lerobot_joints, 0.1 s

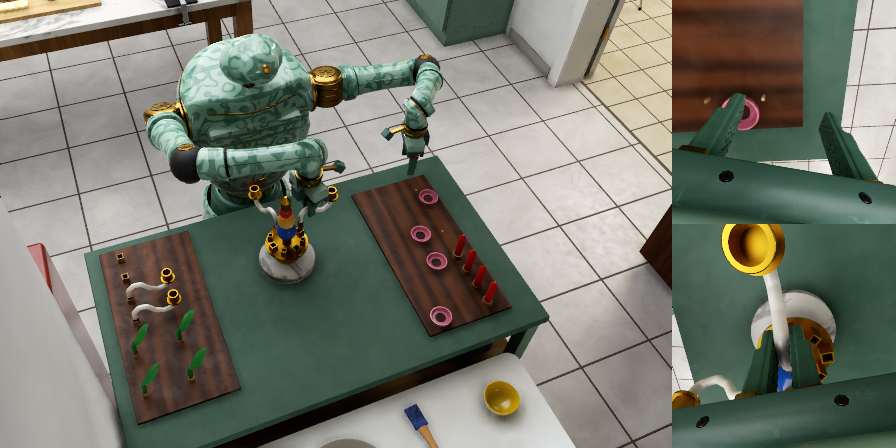R joints 129 4 -92 79 -104 114 -67, 507 42 174, -1 2 -100, 96 27 0, 12. L joints 114 87 -78 125 -128 135 -116, 395 398 123, 0 0 -100, -96 27 0, 70. Torso joints 177. Base. Camera 1548 -370 1509, -57 27 -78, 38 92 4
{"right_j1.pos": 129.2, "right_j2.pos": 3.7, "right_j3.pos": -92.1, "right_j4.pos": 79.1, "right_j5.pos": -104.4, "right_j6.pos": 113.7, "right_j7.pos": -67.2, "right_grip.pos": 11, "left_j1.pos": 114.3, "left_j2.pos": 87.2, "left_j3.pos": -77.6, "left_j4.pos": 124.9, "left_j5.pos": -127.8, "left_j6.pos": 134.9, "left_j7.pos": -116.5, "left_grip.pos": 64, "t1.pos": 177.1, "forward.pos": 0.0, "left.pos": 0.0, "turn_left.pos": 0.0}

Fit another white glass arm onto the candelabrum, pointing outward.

{"right_j1.pos": 128.6, "right_j2.pos": 3.8, "right_j3.pos": -92.2, "right_j4.pos": 79.6, "right_j5.pos": -104.6, "right_j6.pos": 113.1, "right_j7.pos": -66.6, "right_grip.pos": 2, "left_j1.pos": 114.3, "left_j2.pos": 87.1, "left_j3.pos": -77.6, "left_j4.pos": 124.9, "left_j5.pos": -127.8, "left_j6.pos": 134.9, "left_j7.pos": -116.5, "left_grip.pos": 64, "t1.pos": 177.1, "forward.pos": 0.2, "left.pos": -0.2, "turn_left.pos": 0.0}
